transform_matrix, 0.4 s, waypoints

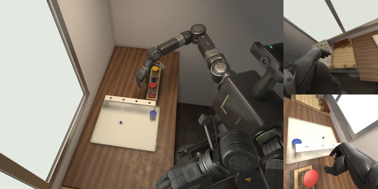R 374 -465 186, 0 0 -100, 92 39 0, 24, tips 15 19 125, 15 73 125, 6 44 74, -10 40 66, -21 39 60. L 479 234 560, 0 1 -100, -100 0 0, 96, tips 15 12 123, 21 -106 124, 4 -106 125, -13 -107 122, -28 -104 102. Base. Camera 618 339 1154, -17 -59 -79, -96 28 0
right matrix: -0.394 0.919 -0.001 0.374 0.919 0.394 0.000 -0.465 0.000 -0.001 -1.000 0.186; gripper: 0.024; thumb: 0.015 0.019 0.125; index: 0.015 0.073 0.125; middle: 0.006 0.044 0.074; ring: -0.010 0.040 0.066; little: -0.021 0.039 0.060
left matrix: 0.000 -1.000 -0.003 0.479 -1.000 0.000 0.005 0.234 -0.005 0.003 -1.000 0.560; gripper: 0.096; thumb: 0.015 0.012 0.123; index: 0.021 -0.106 0.124; middle: 0.004 -0.106 0.125; ring: -0.013 -0.107 0.122; little: -0.028 -0.104 0.102
base: 0.000 0.000 0.000

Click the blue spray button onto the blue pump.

right matrix: -0.433 0.901 0.003 0.450 0.901 0.433 0.000 -0.410 -0.001 0.003 -1.000 0.164; gripper: 0.014; thumb: 0.016 0.028 0.123; index: 0.016 0.064 0.124; middle: 0.006 0.044 0.073; ring: -0.010 0.040 0.065; little: -0.021 0.039 0.059
left matrix: 0.000 -1.000 -0.003 0.479 -1.000 0.000 0.004 0.234 -0.004 0.003 -1.000 0.560
